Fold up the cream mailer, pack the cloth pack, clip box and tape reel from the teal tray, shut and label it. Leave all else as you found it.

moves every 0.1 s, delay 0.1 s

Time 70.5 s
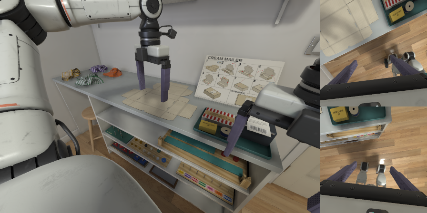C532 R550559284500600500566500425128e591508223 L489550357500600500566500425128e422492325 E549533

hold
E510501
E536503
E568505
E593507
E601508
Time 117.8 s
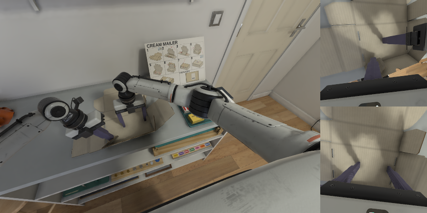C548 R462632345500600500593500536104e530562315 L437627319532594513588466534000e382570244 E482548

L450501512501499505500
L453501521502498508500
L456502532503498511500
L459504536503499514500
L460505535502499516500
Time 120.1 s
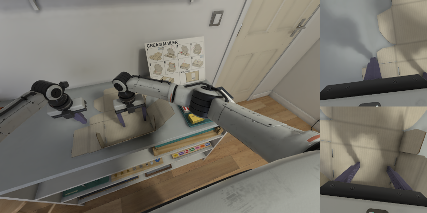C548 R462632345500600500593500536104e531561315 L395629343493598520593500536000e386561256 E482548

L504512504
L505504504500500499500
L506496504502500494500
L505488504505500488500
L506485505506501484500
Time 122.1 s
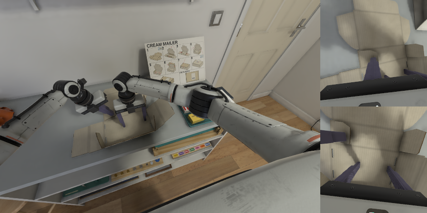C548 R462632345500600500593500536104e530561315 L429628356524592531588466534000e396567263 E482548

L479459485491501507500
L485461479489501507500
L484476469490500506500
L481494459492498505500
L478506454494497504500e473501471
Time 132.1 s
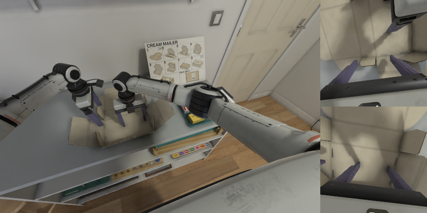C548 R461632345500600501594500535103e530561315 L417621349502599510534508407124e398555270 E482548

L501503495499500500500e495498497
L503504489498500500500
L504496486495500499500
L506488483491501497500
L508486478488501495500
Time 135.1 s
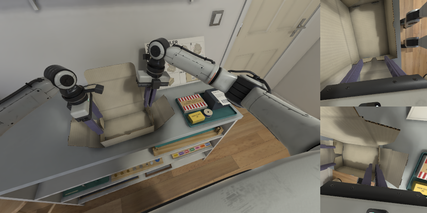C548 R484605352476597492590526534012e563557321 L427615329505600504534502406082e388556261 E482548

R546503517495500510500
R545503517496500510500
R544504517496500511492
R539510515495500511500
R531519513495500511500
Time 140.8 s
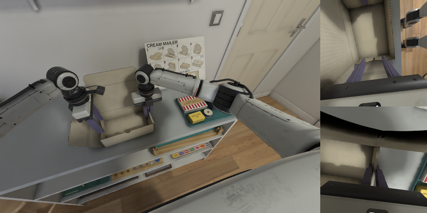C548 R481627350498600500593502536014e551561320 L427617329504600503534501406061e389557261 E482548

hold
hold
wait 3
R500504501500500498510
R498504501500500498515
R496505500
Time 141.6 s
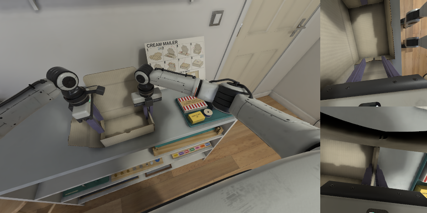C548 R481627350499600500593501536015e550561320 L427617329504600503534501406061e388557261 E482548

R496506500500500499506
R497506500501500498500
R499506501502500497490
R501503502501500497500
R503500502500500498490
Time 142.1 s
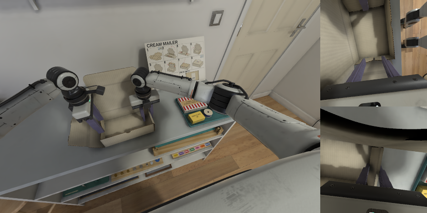C548 R480629349502600502593497536032e548562319 L427617329504600503534501406061e389557261 E482548

R503499503500500498500
R503498503
R503497503499500502490
R504497503498500504490
R504499503499500502477 L499514498
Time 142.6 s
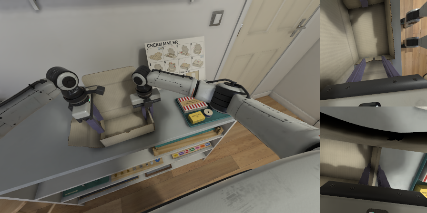C548 R481628349501600501593499536023e549561320 L427617329504600503534501406061e389557261 E482548

hold
hold
hold
hold
hold
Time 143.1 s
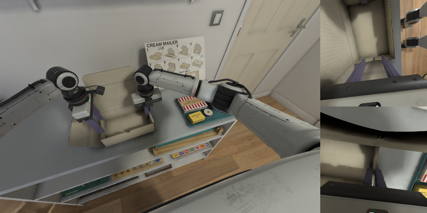C548 R482628350501600501593498536009e550561320 L427617329504600503534501406061e388557261 E482548

R498505500499500502500
R498510500
R498514500
R497516500
R497521500
R497526500
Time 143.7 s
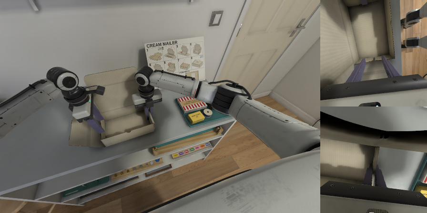C548 R482629350500600500593500536009e550562320 L427617329505600503534502406062e388557262 E482548

R497526500 L497514497
R497523499499500501523
R498512498 L498515498
R498505498498500500500 L498514498498500500500
R498503498
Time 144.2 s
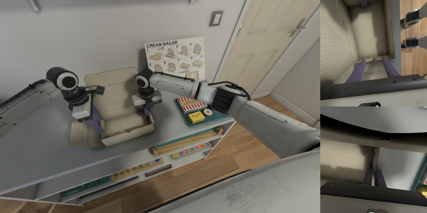C548 R482631351500600502593499536009e550563319 L427617329505600503534501406062e388557262 E482548

hold
hold
hold
hold
hold
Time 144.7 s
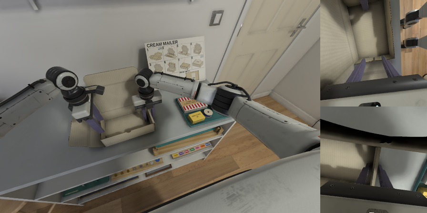C548 R482631350500600500593500536033e550563319 L427617329505600503534501406062e388557261 E482548

R500482502500500500503
R501464503e504482507 L498514498
R505460505
R509468505
R508485505499499500497
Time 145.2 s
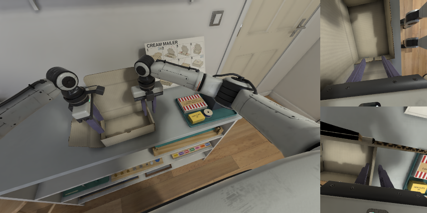C548 R483617351499600501593500536036e552558321 L427617329505600503534501406062e389557261 E482548

R506503504
R503513503
R500515502
R502515502
R502515502
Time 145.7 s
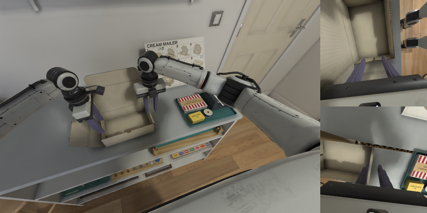C548 R485616352498600500593502537033e554557322 L427617329505600503534501406062e388557262 E482548

hold
hold
R501497502 L498499498
R497482500501501497512 L496484497498498499491e496490501
R479479494 L491475496499489496500e490488495
R462487487501500500525 L485474494499479494478
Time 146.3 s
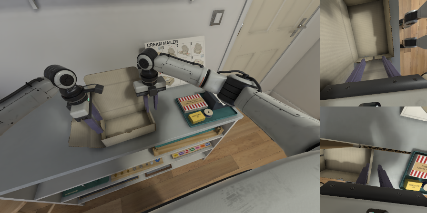C548 R486614351499600499593501536033e554555321 L427615327505600501535499406063e388555260 E482548

R454496485 L481481493498474492500
R456502487500500500540 L480486493498473491466
R469519490e472503492 L481487493498473491500
R483537494501500500520e485511492 L481488493498473491491
R494547498 L480490493497473491500
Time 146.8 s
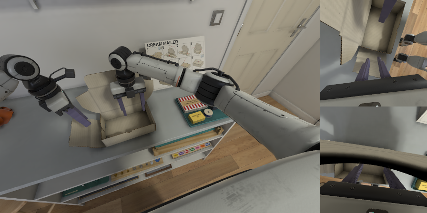C548 R464612344500600500593500536079e534553319 L417603324519598504573489433029e380553252 E482548

R498546500 L479494492496473491493
R499534500 L479498492495474490500
R500520500 L479502492494474489496
R500514500 L478504492493475488500
R500512500 L478506492493475487500
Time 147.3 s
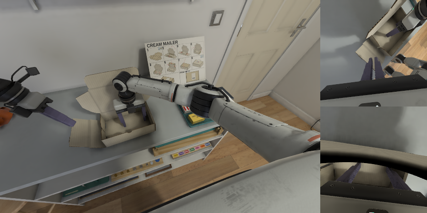C548 R462632344500600500593500536098e532562315 L405600319534594510593469479008e374554240 E482548

R501513500 L477508493493475487500
L477511493493476487492
L480520494495481486500
L484529496498486486500
L494534500501492488500
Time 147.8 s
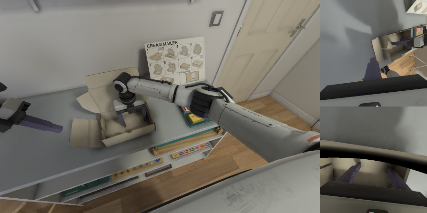C548 R462633344500600501593500536098e531562315 L393606315551584518581446524000e370557229 E482548

L506533504502498491500e504513498
L519525509
L525515512
L518508508500500500500
hold
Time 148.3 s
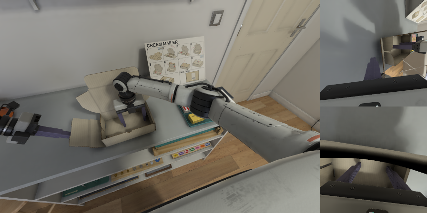C548 R462632344500600501593500536098e531562315 L399620318560576523571435528000e373563229 E482548

hold
hold
L512493505499500504518
L523486509497500508536
L527485511495500511500
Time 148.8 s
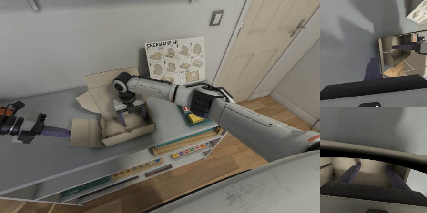C548 R462632344500600500593500536098e532562315 L402619319559578523572437528000e373563229 E482548

L526488511495500512500
L524491511496500510500
L523494510497500507500
L521498510498500505500
L518501509498500503500
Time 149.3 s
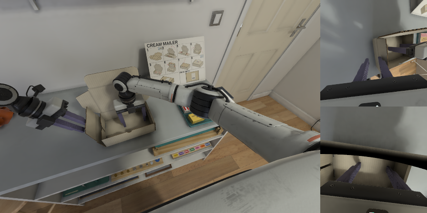C548 R462632344500600501593500536098e531562315 L416612324542589517583454532036e375560239 E482548

L516504507
L514507507
L513511506
L513514506500500500503
L511516506499500502500
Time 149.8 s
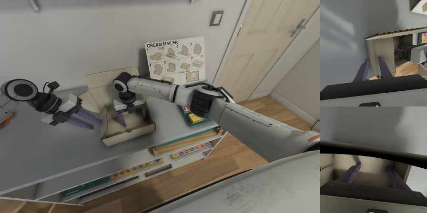C548 R462632344500600501593500536098e531562316 L424614327540590516584457533036e379562245 E482548

L510517505498501505506
L510516505496500510500
L508515504494500514500
L504514502493500516500
L501515501493500515500
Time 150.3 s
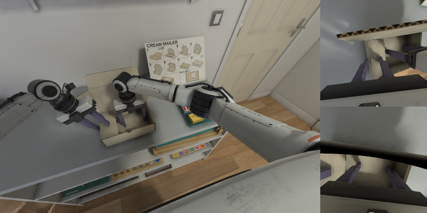C548 R462632344500600501593500536098e531562315 L429619329529595512588469535041e384562253 E482548

L500512501496500510500
hold
hold
hold
L497508500498500504496e503496505
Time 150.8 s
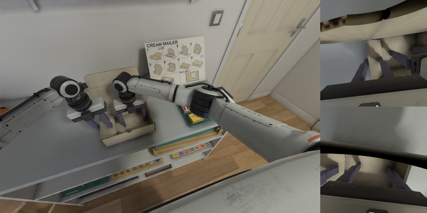C548 R462632344500600501593500536098e531562315 L430623330512599506592487536042e389561259 E482548

L496513500496500508494
L496515500495500510500
L496514500496500509500
L495509500498500506488
L494503499498500503476
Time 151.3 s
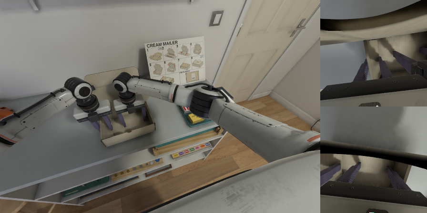C548 R462632344500600501593500536098e531562315 L430628329500600500593500536036e393561264 E482548

L495502499499500502500
L494501499499500503490
L494500499499500501490
L494500499500500499490
L496500500499500500491
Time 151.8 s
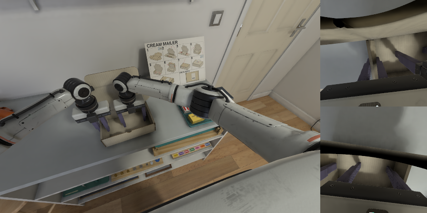C548 R462632344500600501593500536098e531562315 L428628329500600501593500536018e392560262 E482548

L497501500499500501492
R501513500
hold
L499501501499500501500
hold
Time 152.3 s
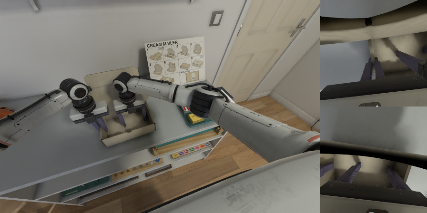C548 R462632344500600501593500536098e531562315 L427628328501600501593499536010e391561262 E482548

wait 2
L500507501
L500514501499500501496
L500520501
L500525501
L501520500
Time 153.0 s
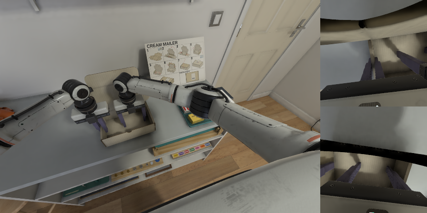C548 R462633345500600501593500536098e531562316 L427630329500600501593500536010e392561262 E482548

L501518500500500499523
L501512500499500499500
L501508500
L501506500
hold
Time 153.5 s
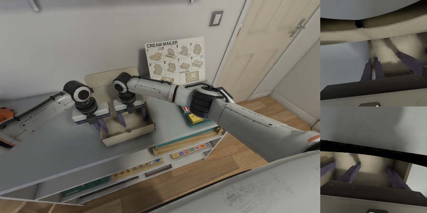C548 R462632345500600501593500536098e531562315 L427630329499600501593500536015e392562262 E482548

hold
hold
hold
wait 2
L499483501500500500503
L498465501
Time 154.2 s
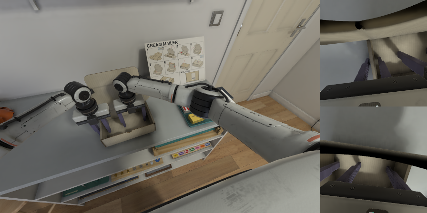C548 R462632344500600501593500536098e531562315 L427631328500600500593500536032e392562262 E482548

L495460500
L491467497
L490485498499500499497
L493503499
L496513500e498501498
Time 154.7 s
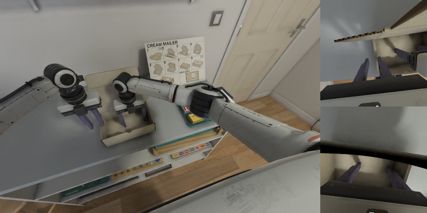C548 R462632344500600501593500536098e531562315 L424614327500600501593499536035e388556262 E482548

L498515501
L498515501
hold
L497514500
hold
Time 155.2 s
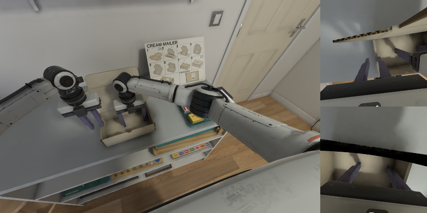C548 R462632345500600501593500536098e531562316 L424616328502600501593498536032e387556261 E482548

L497514500499499502500
hold
hold
R502492500499500500490 L497492501499501502500
R504470499499500500479 L495472501500504502500
R504451499e510478511 L492465502505513503503
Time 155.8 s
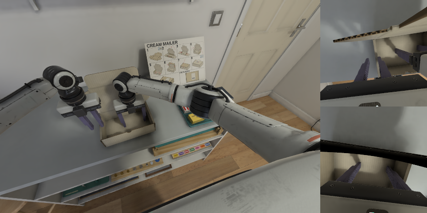C548 R463631344500600500593500536098e532561315 L423615327501600500593499536032e388555260 E482548

R508449498500498500491 L488475500508521504500
R519461501500492500500 L484485501509525504500
R531475504500485500513 L482489503509526503504
R542487508499479499500 L483490503510525501500
R547497511499476499506 L484490502510525500500
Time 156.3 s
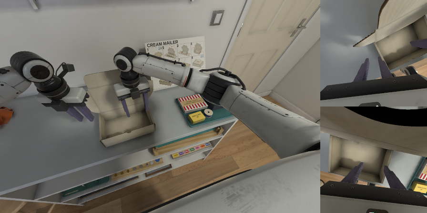C548 R471609344499600501588500547089e543553321 L416602327498599515600502498036e381549254 E482548

R548502514499475499500 L484490503510526500500
R548503517500475500505 L485489505509526499503
R547503520500475500500e538494499 L486488506509525497500e489495480
R546502522500475499505 L488487508509525496500e491495483
R545502523500475499500 L490486510509525496500
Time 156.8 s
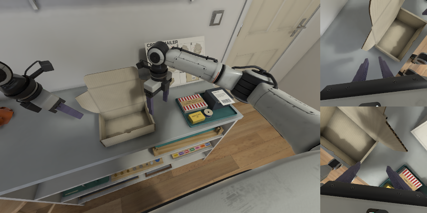C548 R497609353499600500557500582100e566552322 L408595330512594531588505452039e372547241 E482548

R545503523500475499505 L492486511509526495503
R545503524500475500500 L494486512508526494500
R544502524500475500506 L495487514508525494500
R544503524500475499500 L497488515507525493500
R544504524500475499510 L499490514506524493500
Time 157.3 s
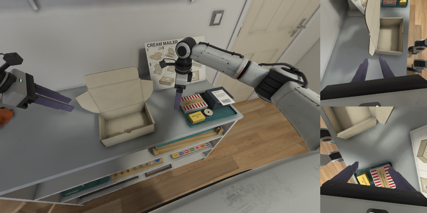C548 R522609366499600500512500599116e581549319 L404587336538586534556508417042e372547241 E482548

R545507523500475500500 L501495509504515496500
R542509520501477500500 L501499503502505499503
R526506511501486500500
R508502503
hold
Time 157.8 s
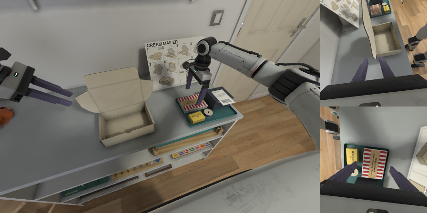C548 R543613377499600500472500596126e588548316 L403584340551581528536510407042e376547248 E482548

R500500500500500499500
hold
hold
hold
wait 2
R499500499 L499500499
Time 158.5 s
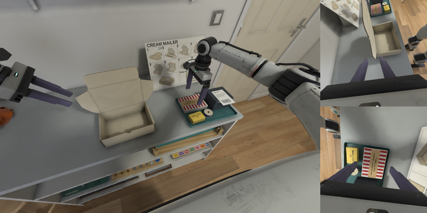C548 R544613377500600500471500596126e588548316 L403585340551581528536510407045e376547248 E482548

L499499499
hold
R501500500
hold
R501502500
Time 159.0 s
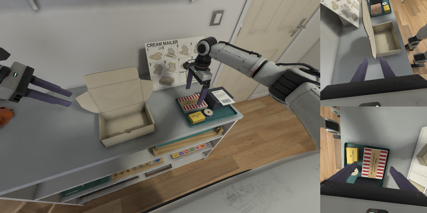C548 R544613376500600500471500596126e588548316 L403584340551581529536510407045e376547248 E482548

R504516502e501502499
R507530505
R505533504
R501528501
R500518500
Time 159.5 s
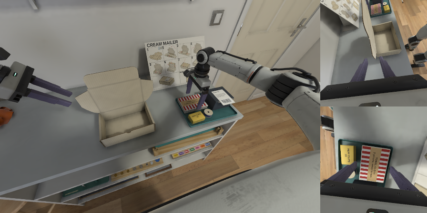C548 R546624378500600499471501596126e587551316 L403584340550581528536510407045e376547248 E482548

R500508500
R500502501
hold
R500500500
R500500500500500500460
R500500500500500500460
R500500500500500500460
hold
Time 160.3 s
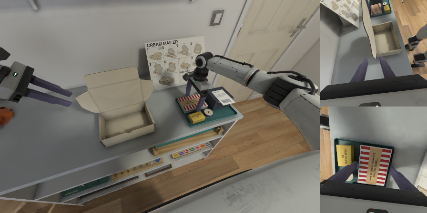C548 R546628378500600500471500596126e587553316 L403584340551581529536510407045e376547248 E482548

R500500500500500500460
R500500500500500500490
R500500500500500500490
R500500500500500500490
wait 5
R499483499
R495467496
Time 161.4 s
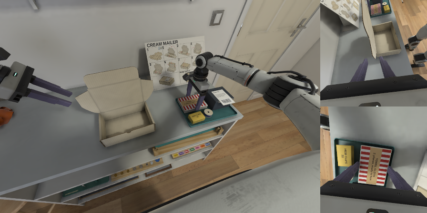C548 R546628378500600500471500596108e587553316 L403584340551581529536510407045e376547248 E482548

R482465488
R469473479500499500500
R462479475
R459484472500499501500e493495504
R458487472500498501500
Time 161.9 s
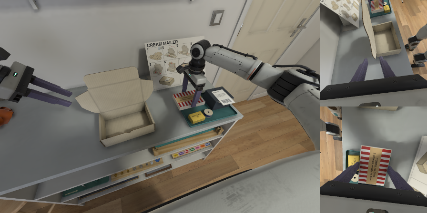C548 R534613370500600501471499596108e587549316 L403584340551581528536510407045e376547248 E482548

R458489472
R457491472500499500500
R457492474500499500500
R456493476500498500500
R455494477
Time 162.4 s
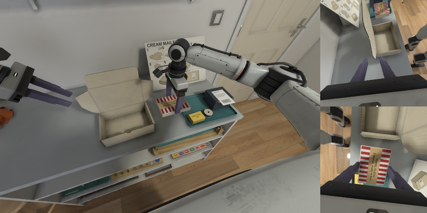C548 R510607354500600501468499595108e577549320 L403584340550581528536510407045e376547248 E482548

R454495478500499501500
R453496480500499501500e464498505
R452497483501499501500e460495504
R451498485501498501500
R450500488
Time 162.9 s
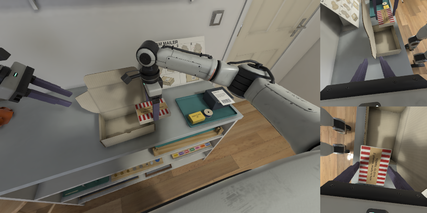C548 R485605343499600502466498594108e557548323 L403584340550582528536510407045e376547248 E482548

R450501491
R450504494501499501500
R453507498
R471505500
hold
